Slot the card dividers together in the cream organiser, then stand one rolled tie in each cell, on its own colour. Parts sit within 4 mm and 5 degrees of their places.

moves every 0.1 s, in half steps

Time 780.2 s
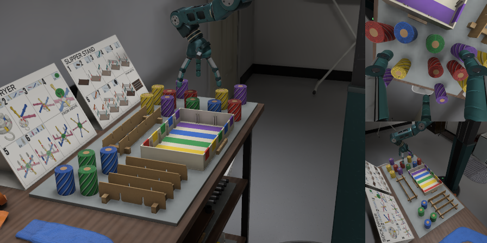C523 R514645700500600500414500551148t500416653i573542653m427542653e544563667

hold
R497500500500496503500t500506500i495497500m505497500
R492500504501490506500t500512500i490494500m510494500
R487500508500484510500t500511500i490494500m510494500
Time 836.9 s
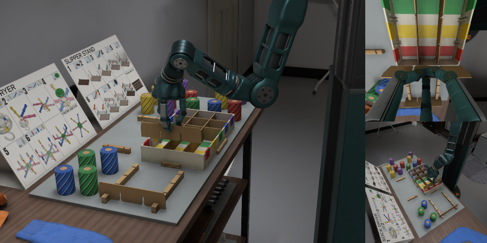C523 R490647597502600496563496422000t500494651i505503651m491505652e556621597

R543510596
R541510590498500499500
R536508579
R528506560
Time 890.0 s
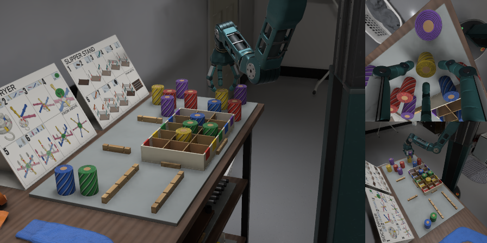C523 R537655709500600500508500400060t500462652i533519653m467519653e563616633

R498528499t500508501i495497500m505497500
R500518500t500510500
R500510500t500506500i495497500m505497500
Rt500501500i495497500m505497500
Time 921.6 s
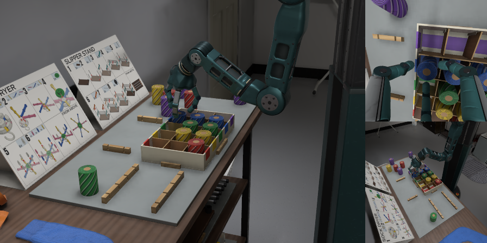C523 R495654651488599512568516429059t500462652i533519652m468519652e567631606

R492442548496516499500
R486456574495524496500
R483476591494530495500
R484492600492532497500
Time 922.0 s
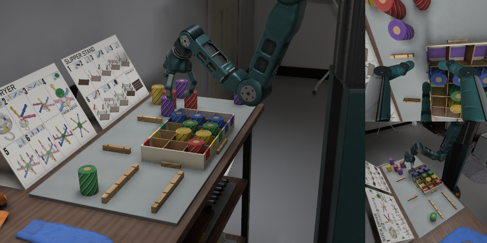C523 R492646668492599509554512416059t500462652i533519652m468519652e554627616

R484504600492532497500
R484512600494532495500
R484514600495532496500
R484514600495532496500
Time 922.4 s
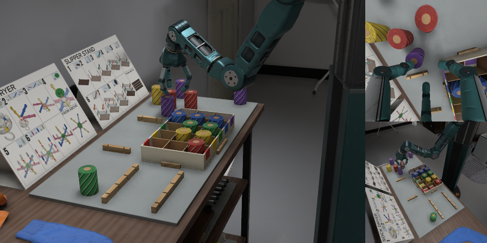C523 R489648689497600504532505405059t500462652i533519652m468519652e543619629

R484514600495532496500
R484512593495530496500
R485510581496526499500
R489508559498518499500
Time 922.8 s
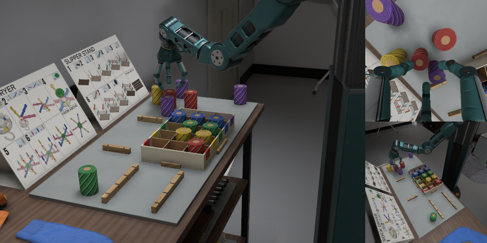C523 R486651709500600499512499401059t500462652i533519652m468519652e534607644

R493506537500512500500
R495502516
R499500504
hold
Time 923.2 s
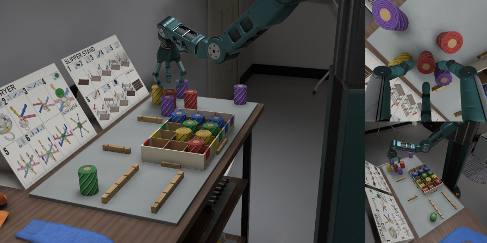C523 R485651712500600500508500400059t500462652i533519652m468519652e532602647

R500500500500500500500
hold
hold
R498514499
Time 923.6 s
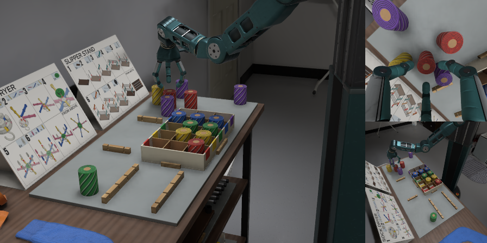C523 R485652712500600499508499400059t500462652i533519652m468519652e532602648

R498530499
R500536497
R498534499t500503500i498499500m502499500
R500528500t500508500i493496500m504498500
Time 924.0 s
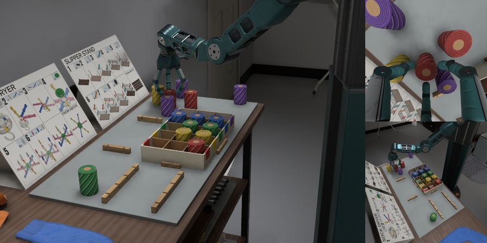C523 R485659712500600499508499400057t500464652i532519652m469518652e532602647

R500518500t500505500i495497500
R500510500t500505500i496498500m504498500
Rt500499500i501500500m504498500
Rt500499500m504498500
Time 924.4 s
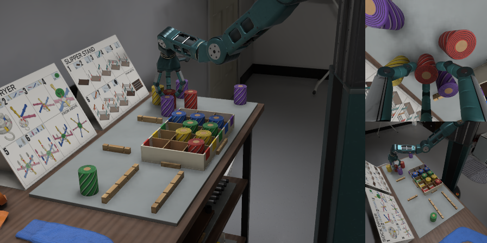C523 R485661712500600499508499400048t500468653i529517652m472516653e532602647

R500498500t500503499i496497499m503498499
R500482500t500508498i490494497m508495497
R500460500t500512496i485491494m513492494
R501432498
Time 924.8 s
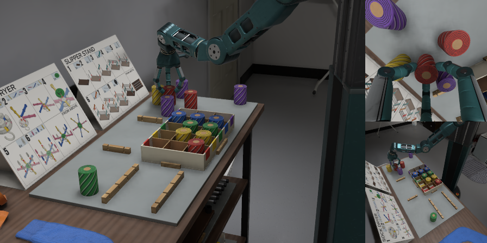C523 R485657712500600499508499400045t500469652i527516652m474515652e532603647

R502412494i486492495
R501408476500494500500
R500414456500488500500t500510497
R504432431500484497500i488493496
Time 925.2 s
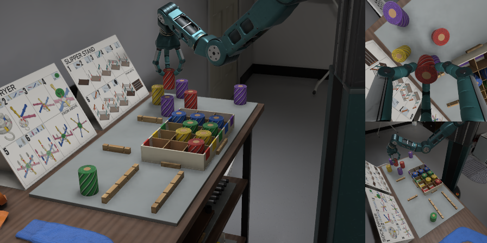C523 R485636705499600500514500401042t500470652i526515652m476514651e532603646

R507452413498480499500
R506476400498476499500
R507492396498476499500
R508500394498476499500
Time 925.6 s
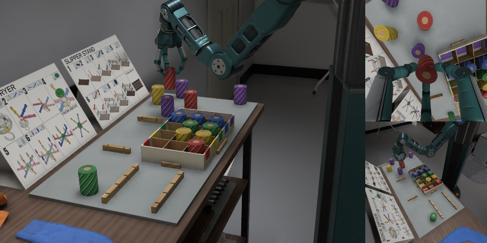C523 R487631683500600500530500405041t500470652i525514652m476514651e534611635

R507502396498474499500t500510497m509494497
R507504396498474499500
R507504396498474499500
R506504393498474499500
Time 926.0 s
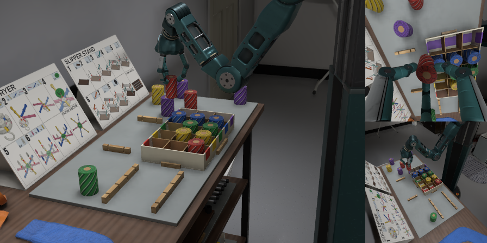C523 R488631661500600500548500413040t500471652i525514651m476514651e538619623

R505504395498476499500
R507502396498476499500i490494496m509493496
R507502396497474500500m509493496
R507504396497474500500m509493496
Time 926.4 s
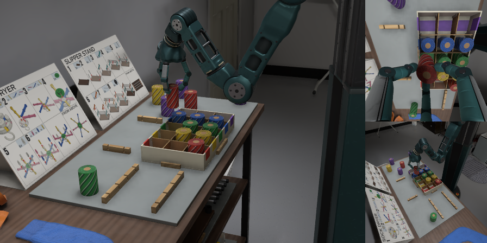C523 R490632638500600500564500423040t500471652i524514651m476514651e543623613

R507504396498476499500m509493496
R507502396498476499500m509493496
R506504398500476500500m509493496
R506512398500476500500m509493496
